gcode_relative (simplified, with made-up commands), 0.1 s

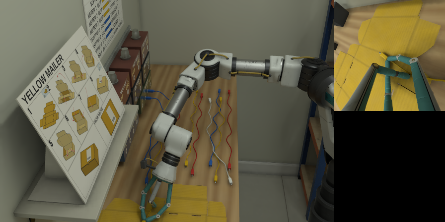R 751 0 13, 53 36 -77, -41 -68 -60, 31, tips 0 53 154, 4 -3 196, -7 -3 196. Base. Camera 891 945 1038, -20 -82 -53, -97 25 -3

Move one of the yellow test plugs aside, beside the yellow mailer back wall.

G91 G1 X0.0 Y0.0 Z0.0 A0.0 B0.0 C0.0 S35.6
M100 (index) 15.7 4.5 5.4
M100 (middle) -11.2 3.3 2.9
